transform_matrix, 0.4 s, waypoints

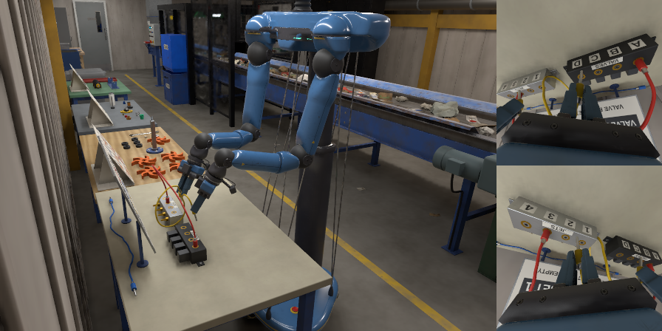R 557 -79 124, 51 8 -86, -41 90 -17, 14. L 575 81 126, 46 -20 -87, 60 79 14, 14. Base. Camera 1111 1211 795, -52 -77 -37, -83 56 1
right matrix: -0.756 -0.411 0.510 0.557 -0.436 0.897 0.075 -0.079 -0.488 -0.166 -0.857 0.124; gripper: 0.014
left matrix: -0.652 0.604 0.459 0.575 0.585 0.785 -0.202 0.081 -0.483 0.137 -0.865 0.126; gripper: 0.014
base: 0.000 0.000 0.000

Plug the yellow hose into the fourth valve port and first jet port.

right matrix: -0.712 -0.261 0.652 0.586 -0.224 0.964 0.142 -0.063 -0.666 -0.045 -0.745 0.116; gripper: 0.000
left matrix: -0.640 0.494 0.588 0.605 0.392 0.869 -0.303 0.073 -0.661 0.037 -0.750 0.118; gripper: 0.000
